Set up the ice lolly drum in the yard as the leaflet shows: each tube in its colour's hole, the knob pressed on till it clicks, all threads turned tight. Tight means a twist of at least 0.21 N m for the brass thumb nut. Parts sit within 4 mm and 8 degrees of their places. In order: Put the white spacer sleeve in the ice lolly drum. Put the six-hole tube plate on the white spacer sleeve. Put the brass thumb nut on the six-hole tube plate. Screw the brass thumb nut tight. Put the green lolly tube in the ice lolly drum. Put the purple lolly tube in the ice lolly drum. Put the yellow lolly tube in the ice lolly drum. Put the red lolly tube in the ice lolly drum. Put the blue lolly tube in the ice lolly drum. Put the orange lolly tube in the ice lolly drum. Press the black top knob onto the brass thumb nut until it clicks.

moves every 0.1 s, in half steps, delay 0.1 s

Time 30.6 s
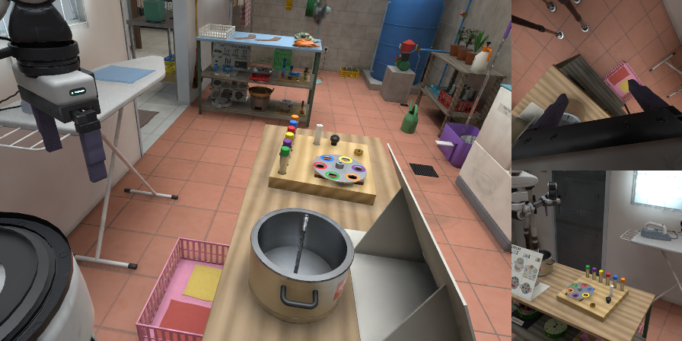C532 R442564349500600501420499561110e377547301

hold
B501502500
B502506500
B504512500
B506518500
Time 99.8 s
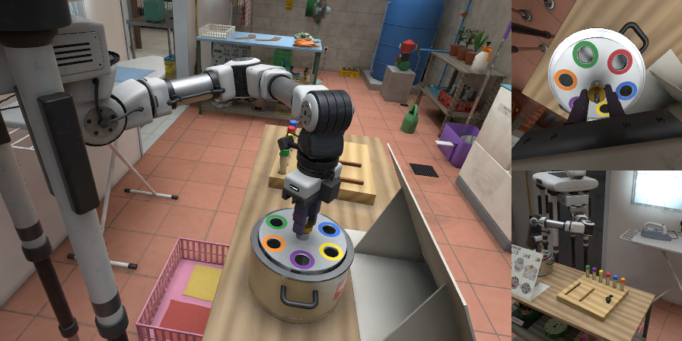C532 R530604366501600499569500572037e498557451

hold
R500500500500496500500
R500500500500478500500
R500500500500454500500
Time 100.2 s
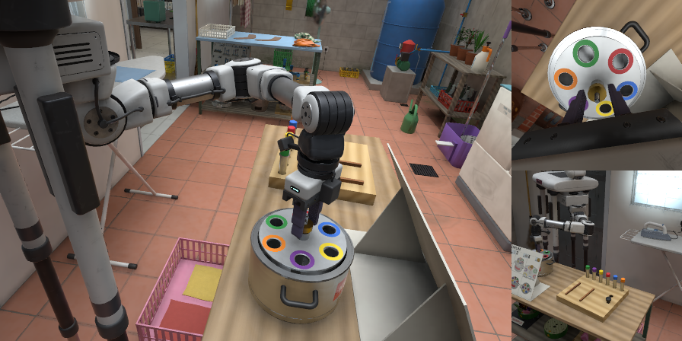C532 R530604366501600500567500574041e498557450

R500500500500424500500
R500500500500402500500
R500500500500390500500
R500500500500388500500
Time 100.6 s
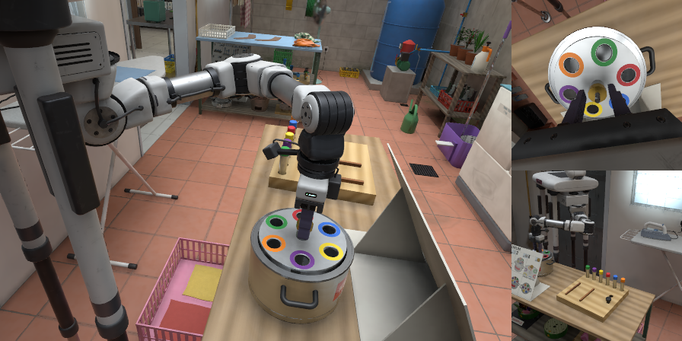C532 R530604366501600500516500599041e498555450

R500498500500388500500
R500498500500388500500
R500500500500388500500
R500500500498388501500
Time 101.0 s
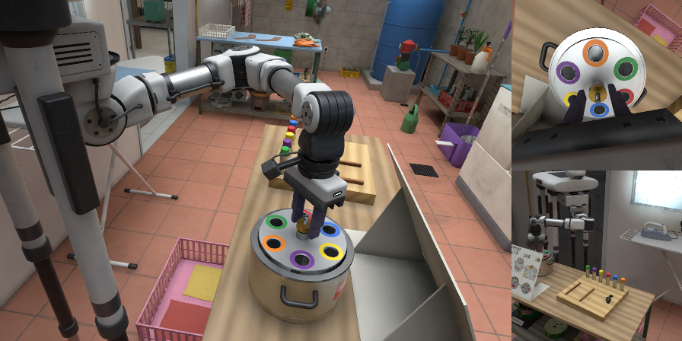C532 R530604366500600500440500580041e498550450

R500500500498388501500
R500500500500388500500e496486501
R500500500500388500500
R500500500500388500500
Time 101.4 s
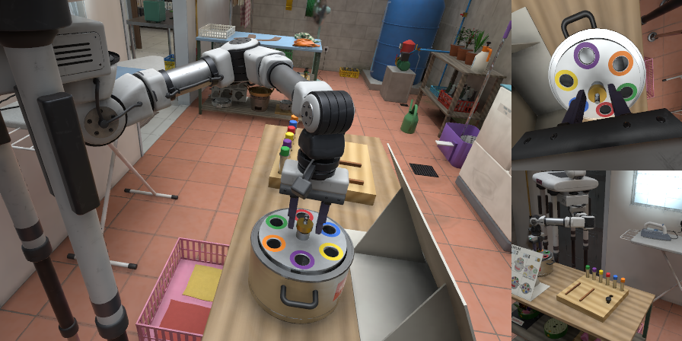C532 R530604366500600500401500512041e497546450

R500498500500388500500
R500498500500388500500
R500500500500386500500
R502500499500386500500
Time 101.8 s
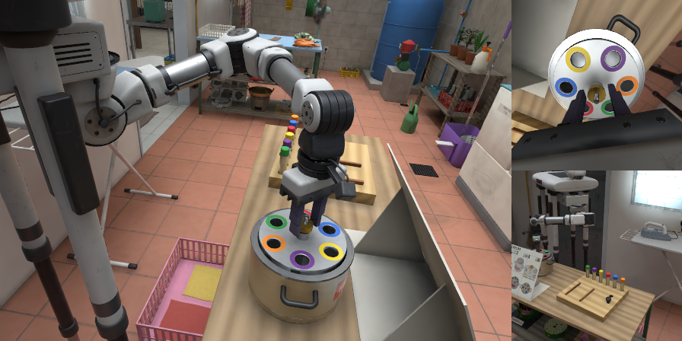C532 R530604366500600500422500437041e495541450

R501500498500388500500
R500500500500388500500
R500500500500388500500e499502502
R500500500500388500500e501510504
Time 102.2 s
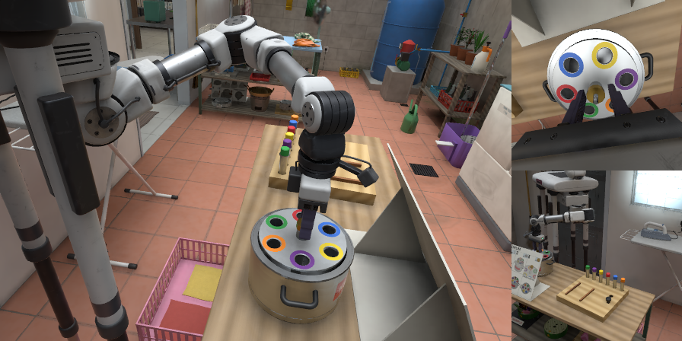C532 R530604366500600500492500400041e494535448

R500500500500388500500
R500498500500388500500e500500500
R498498501500388500500e501508504
R500502500500392500500
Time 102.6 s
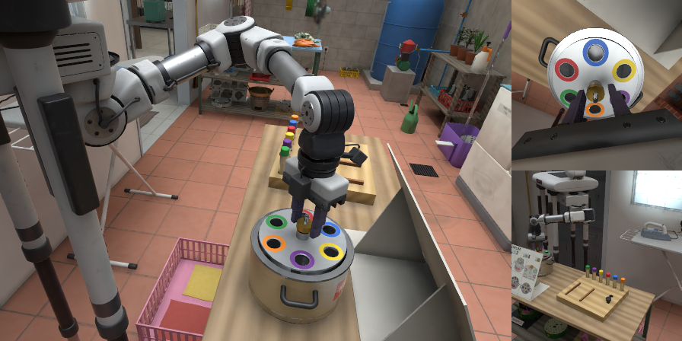C532 R530604366500600499566499425041e494535449

R500500500500410500500
R499500498500434500500
R500500500500464500500
hold
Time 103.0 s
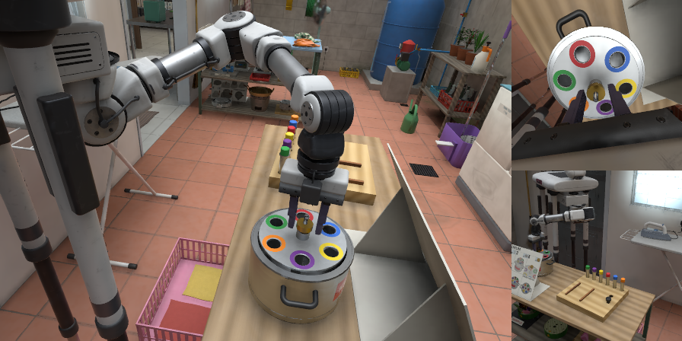C532 R530604366500600500597500474041e493533448

hold
R500500500500500500479
hold
hold
hold
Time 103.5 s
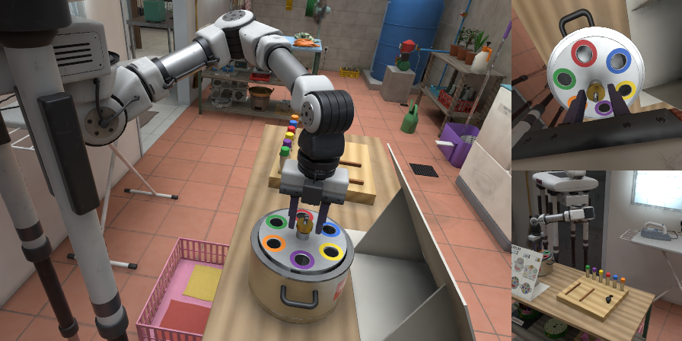C532 R530604366500600500597500476033e493532448

hold
hold
R502500499500522500500
R502500499500546500500
R502500499500574500500
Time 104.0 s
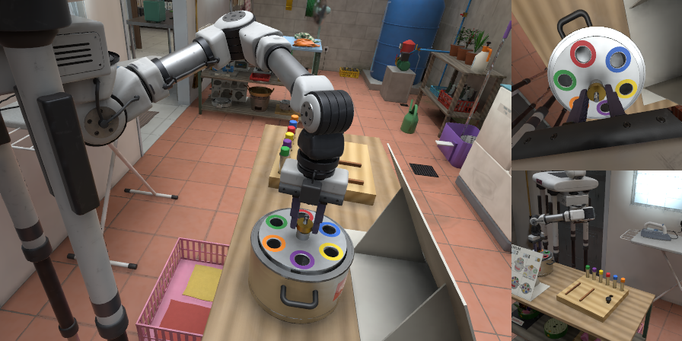C532 R530604366500600500594500467031e493533448

R502500499500594500500
R502500499500606500500
R504500499500608500500e509536508
R504500499500608500500
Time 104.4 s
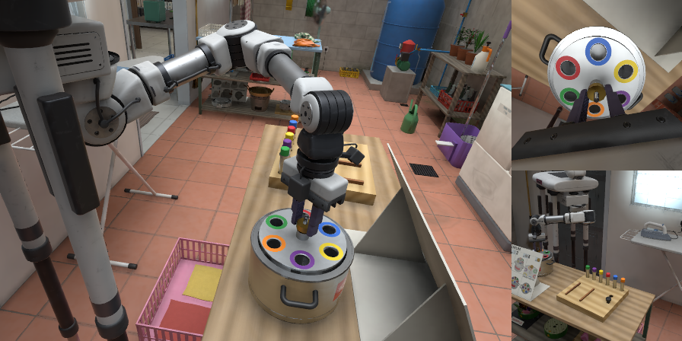C532 R530604366500600500554500416031e494537449

R504500499500606500500
R504500499499608498500
R503500497499608498500
R503502497499608498500
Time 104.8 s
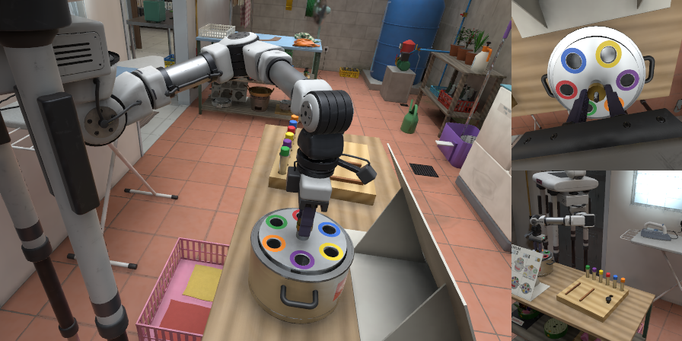C532 R530604367500600500482500402031e496543450

R503502497500608500500
R503502495498608501500
R503502495498608501500
R503502495498608501500
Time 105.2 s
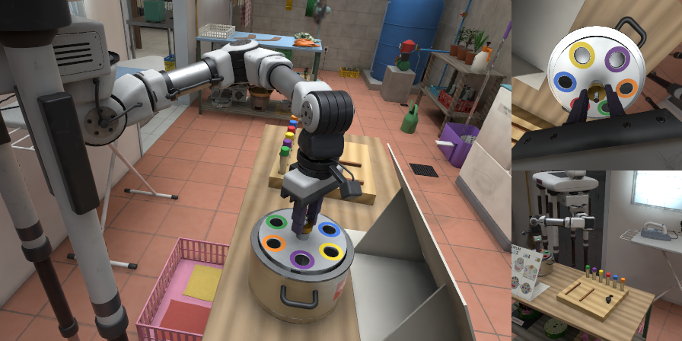C532 R530604367500600500419500441031e497547450

R503502495498608501500
R500502494498608501500e504528501
R500502494498608501500
R500502494498608501500
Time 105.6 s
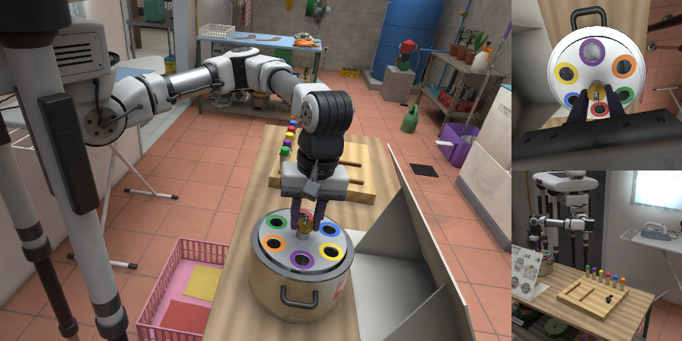C532 R530604367501600501401501513031e497551451

R498502494499604502500
R498502494499586502500
R498502494499566502500
R498502494499552502500
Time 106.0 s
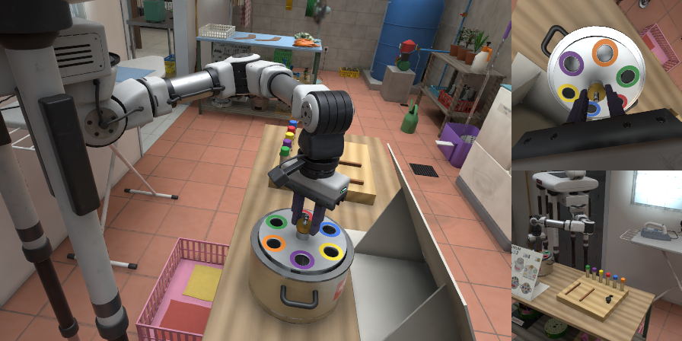C532 R531604367501600500430501571031e498555451

R498502494499544502500
R496502495499538502500
R496502495498538501500
R496502495498538501500
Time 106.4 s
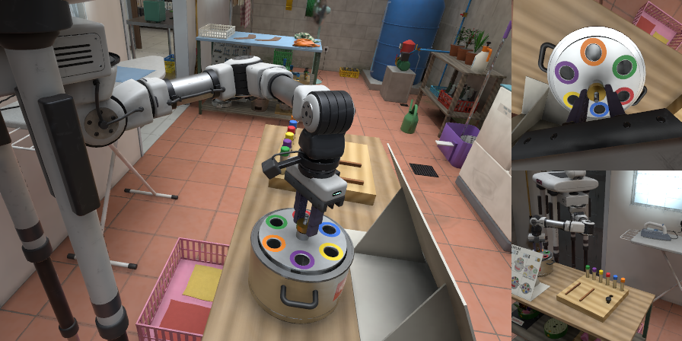C532 R531604367501600500454500589031e498556450

R497502497500538500500
R497502497501538502500
R497502497499538502500
R497502497499538502500
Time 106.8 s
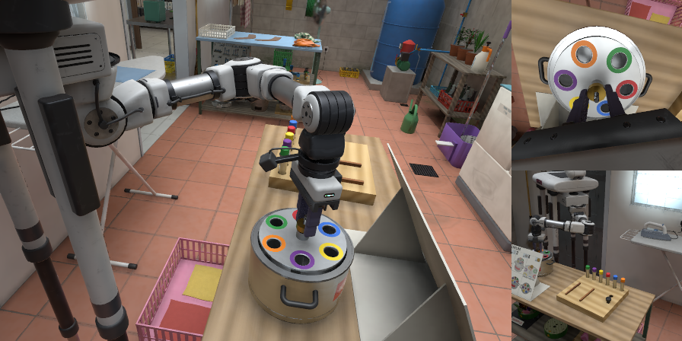C532 R531604367501600500478500598031e498557450

R497502497500538500500
R497502497500538500500
R497502497498538501500
R497502497499538502500
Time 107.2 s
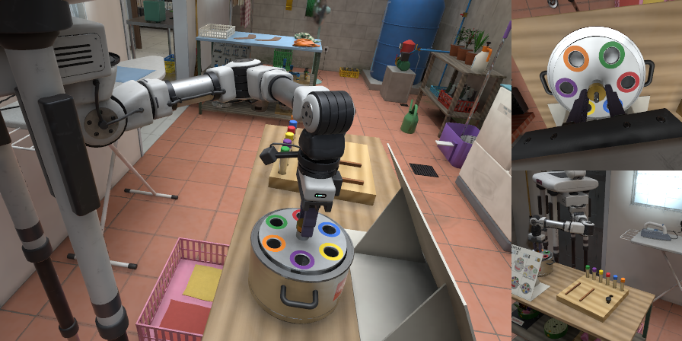C532 R531604366501600500504500600031e499558450

R497502497501538502500
R497502497500538500500
R497502497498538501500
R498502499500538500500
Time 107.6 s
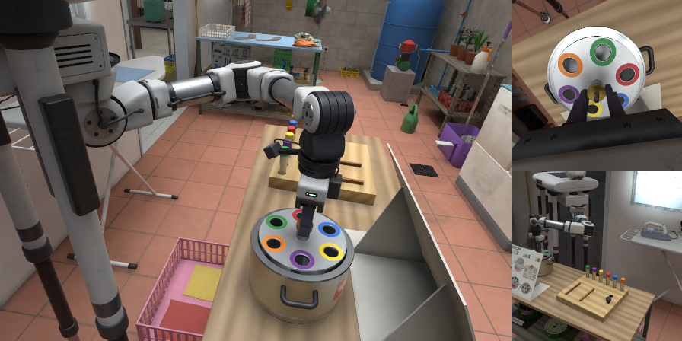C532 R531604366501600500530500595031e499559450

R498502499500540500500e502516499
R498502499501540502500
R498502499501538502500
R498502499498530501500
